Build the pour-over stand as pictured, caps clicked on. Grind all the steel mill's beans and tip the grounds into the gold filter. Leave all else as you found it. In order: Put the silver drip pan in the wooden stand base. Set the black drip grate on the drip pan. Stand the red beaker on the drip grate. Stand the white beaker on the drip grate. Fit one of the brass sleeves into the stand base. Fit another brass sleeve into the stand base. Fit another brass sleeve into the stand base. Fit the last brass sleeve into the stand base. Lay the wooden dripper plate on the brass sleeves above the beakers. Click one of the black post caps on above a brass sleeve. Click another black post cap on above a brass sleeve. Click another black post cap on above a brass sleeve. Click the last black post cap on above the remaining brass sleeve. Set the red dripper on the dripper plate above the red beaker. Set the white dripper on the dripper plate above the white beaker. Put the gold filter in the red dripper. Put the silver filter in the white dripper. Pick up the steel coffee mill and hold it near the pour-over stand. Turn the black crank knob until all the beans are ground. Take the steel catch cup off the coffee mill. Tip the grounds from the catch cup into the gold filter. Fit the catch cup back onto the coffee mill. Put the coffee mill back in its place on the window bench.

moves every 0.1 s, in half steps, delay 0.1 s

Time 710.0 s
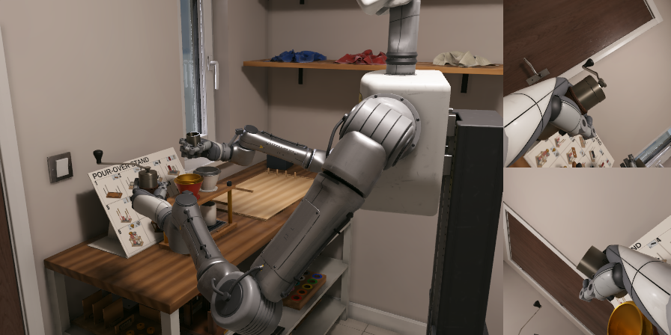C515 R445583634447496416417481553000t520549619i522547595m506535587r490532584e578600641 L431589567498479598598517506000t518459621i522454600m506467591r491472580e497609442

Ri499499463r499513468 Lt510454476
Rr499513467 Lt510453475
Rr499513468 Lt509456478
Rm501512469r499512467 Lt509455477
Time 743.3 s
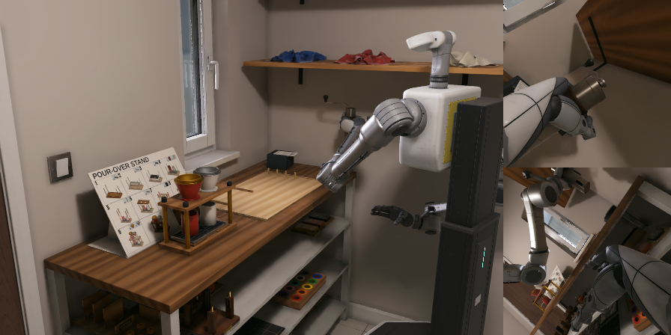C515 R646683738423485439442480579104t509490633i525607636m506613635r489613632e753647706 L626591830542482589590516460000t518459621i522454600m506467591r491472580e582630707

L495510503t510453475
L487530514t509457479
L479554527t509455478
L471576539500500500500t510454476
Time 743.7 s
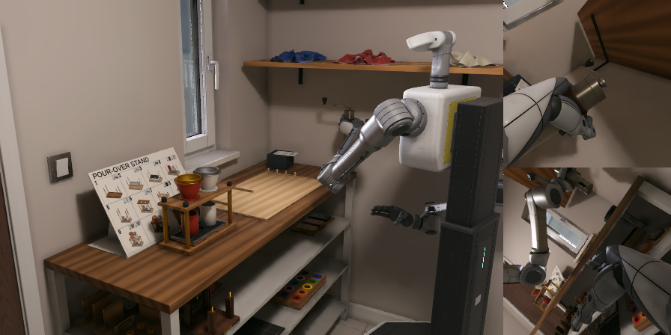C515 R646683738423485439442480579104t509490633i525607636m506613635r489613632e753647706 L624597834542481589590516460000t518459621i522454600m506467591r491472580e583631707

L468588545502500500500t510453475
L467592547t509456478e537510509
L473582540t509455477r500483471e517490521
L476566532t510454476e496472532
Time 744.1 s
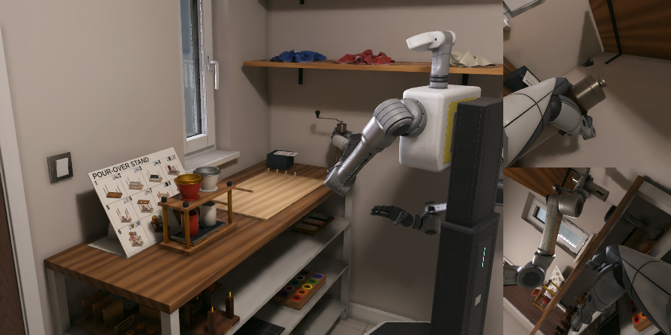C515 R646683738422485439442480579104t509490633i525607636m506613635r489613632e753647706 L618616844543480588590516460000t518459621i522454600m506467591r491472580e590633708

L482544523t510453475e490470531
L487528514t509457479e494478523
L495512507t509455478e495484515
L498504502500500502500t510454476e492486513
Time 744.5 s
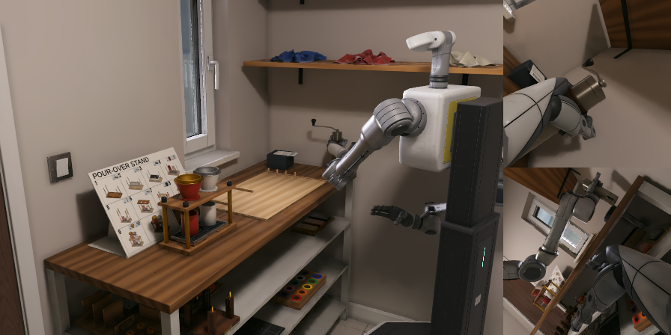C515 R646683738423485439442480579104t509490633i525607636m506613635r489613632e753647706 L615623848542480588590516460000t518459621i522454600m506467591r491472580e588628713

L498500498t510453475e492488509
L498500498t509456478e497494504
L500500498t509455477e502498502
L501500496t510454476e502500502
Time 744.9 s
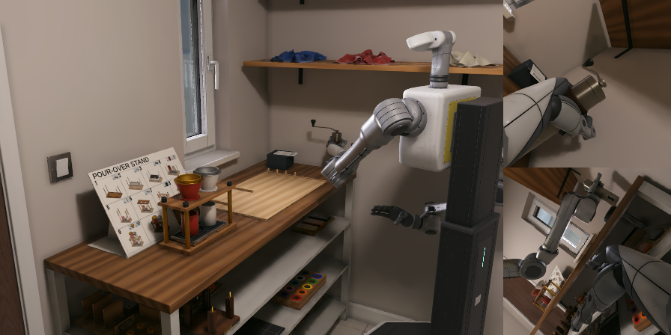C515 R646683738423485439442480579104t509490633i525607636m506613635r489613632e753647706 L614624848543480588590517460000t518459621i522454600m506467591r491472580e588627713

L501498496t510453475e500498502
Lt509457479e500498502
Lt509455478
Lt510454476
Lt510453475
L500504500t509456478
L502512502498500500500t509455477e502492513
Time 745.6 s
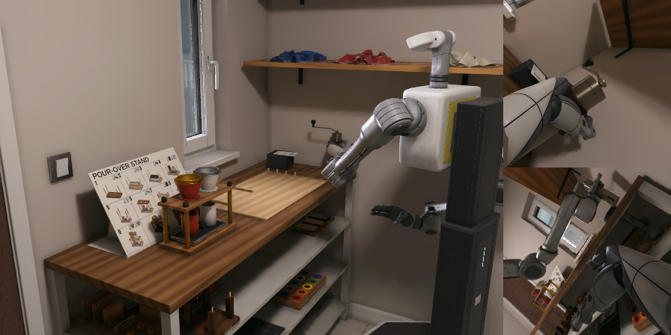C515 R646683738423485439442480579104t509490633i525607636m506613635r489613632e753647706 L614624848543480588590517460000t518459621i522454600m506467591r491472580e588627713

L504516503t510454476e501488516
L502514502t510453475e501488516
L500512500t509457479r501483471e500488512
L498510498t509455478e498488512
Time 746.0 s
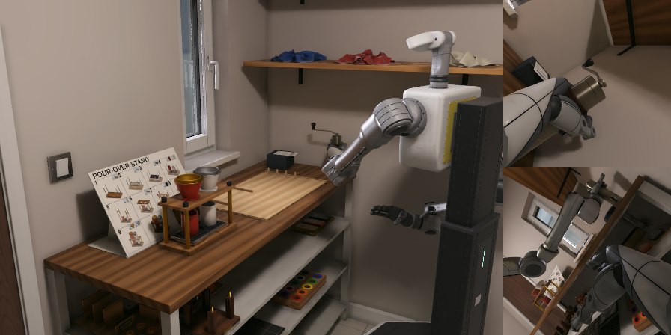C515 R646683738423485439442480579104t509490633i525607636m506613635r489613632e753647706 L615629849543480588590516460000t518459621i522454600m506467591r491472580e588625716

L498506498t510454476e496488511
L498502498t510453475e494488511
Lt509456478e495492507
Lt509455477
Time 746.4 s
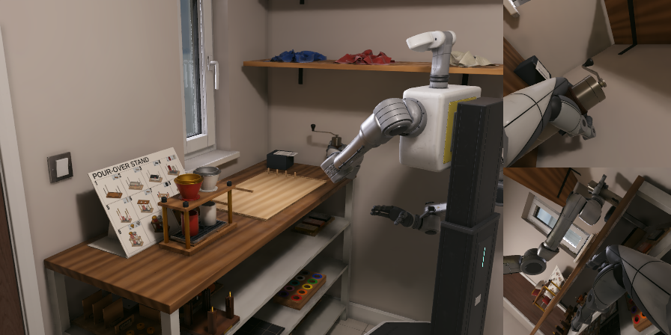C515 R646683738423485439442480579104t509490633i525607636m506613635r489613632e753647706 L615630849542480588590516460000t518459621i522454600m506467591r491472580e587623717

Lt510454476
Lt510453475
L501500496t505473491i500501474m500491481r498488484
Lt505474494i500505482m500492483
Lt501490507i500504503m500494500r499492490
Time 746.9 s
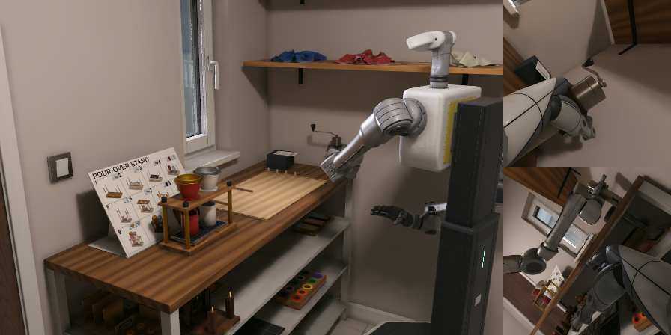C515 R646683738423485439442480579104t509490633i525607636m506613635r489613632e753647706 L615630849543481589590516460000t518461622i523452600m506465593r490470582e587623717

Lt496518514i501485529m500474526r499487520
Lt493535510i502447536m500445541r497459545
Lt494533502i502444523m501429534r498428547
Lt497518499i501465504r499439526
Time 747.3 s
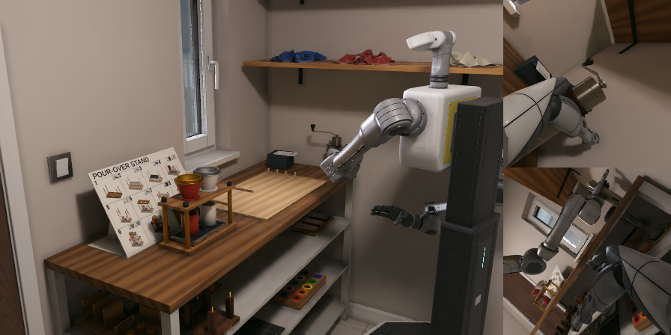C515 R646683738423485439442480579104t509490633i525607636m506613635r489613632e753647706 L615630849543481589590516460073t511497636i525404638m506412635r487429628e587623717

Lt498514497i500484497r502466504
Li500492498r501484498
Lr501489499
L496496489i500498499
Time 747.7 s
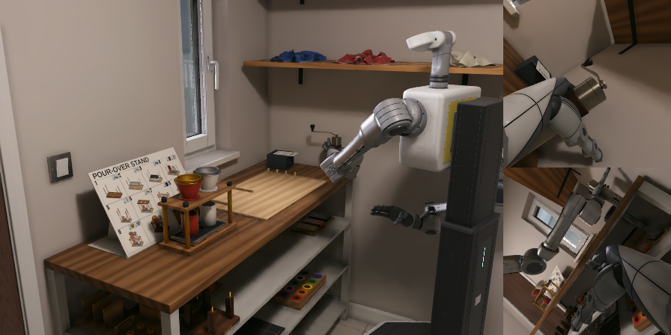C515 R646683738423485439442480579104t509490633i525607636m506613635r489613632e753647706 L615630849543481588590516460104t509510633i525388635m506388635r489390632e587623717

L490498476
L483498460
L476498451e458512462
L468496438502500500500e448512452
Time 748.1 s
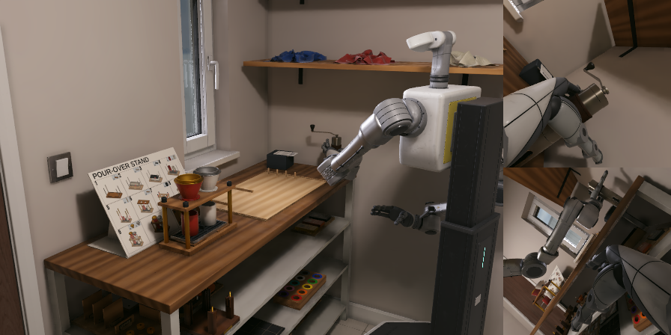C515 R646683738423485439442480579104t509490633i525607636m506613635r489613632e753647706 L612630844542481589590516460104t509510633i525387634m506388635r489387632e583625713

L464498427e442514439
L462498418e441516431
L462498416e444512427
L463498420e449508430
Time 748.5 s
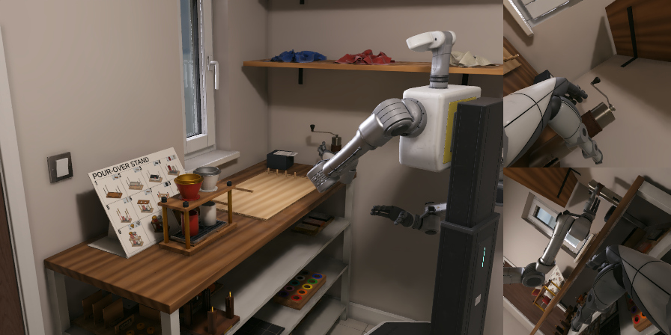C515 R646683738423485439442480579104t509490633i525607636m506613635r489613632e753647706 L604630827542481589590516461104t509510633i525387634m506388635r489387632e569628697

L466498429e456506437
L473500444e470504450
L482498462e482502466
L492498478e491500482
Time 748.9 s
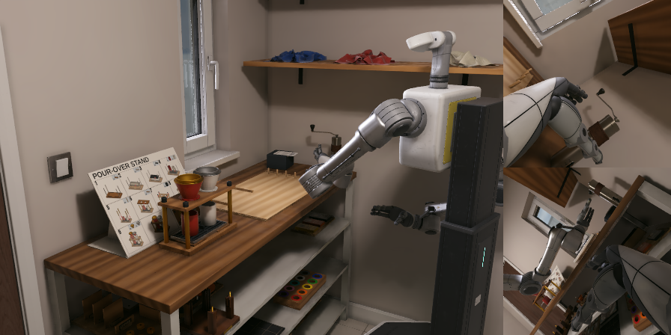C515 R646683738423485439442480579104t509490633i525607636m506613635r489613632e753647706 L598630815542481589590516460104t509510633i525387634m506388635r489387632e561629686

L496498489
hold
hold
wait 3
L502498500
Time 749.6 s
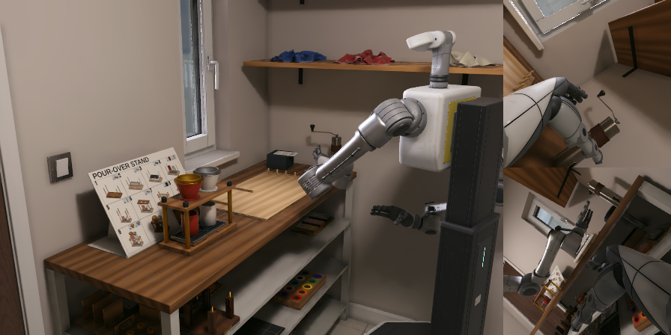C515 R646683738423485439442480579104t509490633i525607636m506613635r489613632e753647706 L598630814542480588590516460104t509510633i525387634m506388635r489387632e561629685

hold
hold
hold
hold
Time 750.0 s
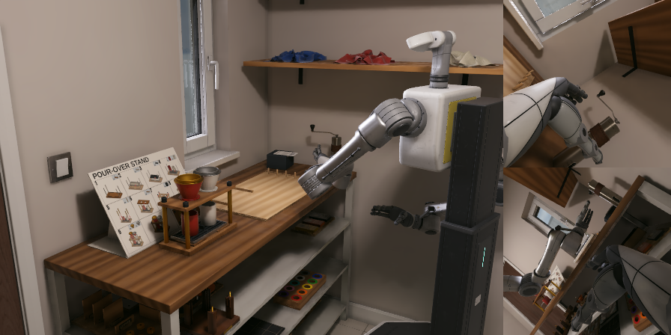C515 R646683738423485439442480579104t509490633i525607636m506613635r489613632e753647706 L598630814542480588590516460104t509510633i525387634m506388635r489387632e561629685

hold
hold
hold
hold
